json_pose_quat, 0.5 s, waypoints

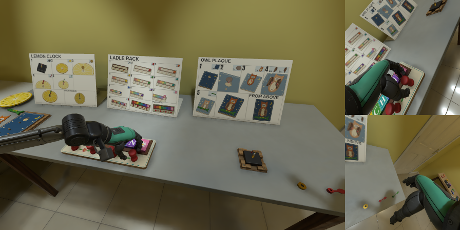R 421 -411 270, -1 0 -100, 69 -72 -1, 96, tips 15 -12 123, 21 106 124, 4 106 125, -13 107 122, -28 104 102. L 430 244 57, 3 2 -100, -85 52 -2, 40, tips 15 -19 125, 24 -74 125, 6 -74 125, -10 -40 65, -22 -40 58. Base. Head 11 32. Camera 149 18 494, 75 17 -63, 20 -98 -3
{"right": {"position": [0.421, -0.411, 0.270], "rotation": [0.002, -0.927, -0.374, 0.003], "gripper": 0.096, "thumb": [0.015, -0.012, 0.123], "index": [0.021, 0.106, 0.124], "middle": [0.004, 0.106, 0.125], "ring": [-0.013, 0.107, 0.122], "little": [-0.028, 0.104, 0.102]}, "left": {"position": [0.430, 0.244, 0.057], "rotation": [0.018, -0.490, 0.872, 0.001], "gripper": 0.040, "thumb": [0.015, -0.019, 0.125], "index": [0.024, -0.074, 0.125], "middle": [0.006, -0.074, 0.125], "ring": [-0.010, -0.040, 0.065], "little": [-0.022, -0.040, 0.058]}, "base": [0.000, 0.000, 0.000], "head": [0.199, 0.551]}

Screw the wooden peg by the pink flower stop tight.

{"left": {"position": [0.433, 0.243, 0.059], "rotation": [0.013, -0.844, 0.536, -0.013], "gripper": 0.026, "thumb": [0.015, -0.026, 0.124], "index": [0.024, -0.069, 0.125], "middle": [0.006, -0.070, 0.125], "ring": [-0.010, -0.040, 0.067], "little": [-0.021, -0.039, 0.060]}, "head": [0.201, 0.549]}
